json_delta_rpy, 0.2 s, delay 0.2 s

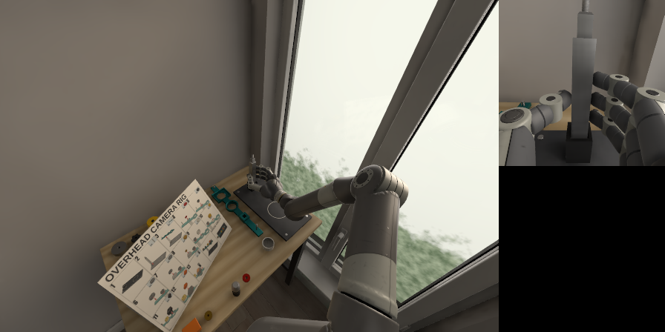R 784 188 123, 74 68 0, 68 -74 0, 23, tips 0 -25 175, 30 21 178, 0 21 178, -30 21 178. Base. Camera 24 162 832, 76 5 -65, 7 -100 0

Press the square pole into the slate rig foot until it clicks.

{"arm": {"position": {"x": -15.2, "y": -14.2, "z": 11.6}, "rotation": {"roll": -1.8, "pitch": 1.8, "yaw": 0.0}, "grip": 0.46, "thumb": {"thumb_x": 0.0, "thumb_y": -13.9, "thumb_z": 0.5}, "index": {"index_x": 0.0, "index_y": 14.4, "index_z": 0.0}, "middle": {"middle_x": 0.0, "middle_y": 14.4, "middle_z": 0.0}, "ring": {"ring_x": 0.0, "ring_y": 13.9, "ring_z": 0.0}}}
